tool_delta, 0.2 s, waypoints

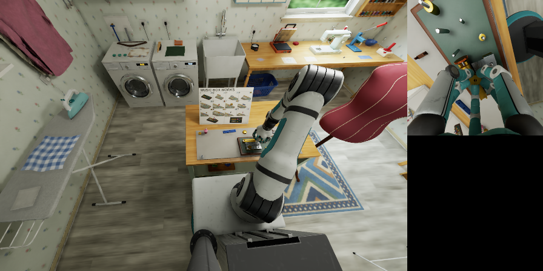R 406 844 504, 0 100 0, -97 0 -25, 19, tips 0 -18 146, 17 -6 146, 10 14 146, -10 14 147, -17 -5 146. Base. Camera 941, 1 84 54, 100 -1 0

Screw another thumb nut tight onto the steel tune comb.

R538506504500500442485t500510495i487505492m492488492r509487492l513504492 B500500500
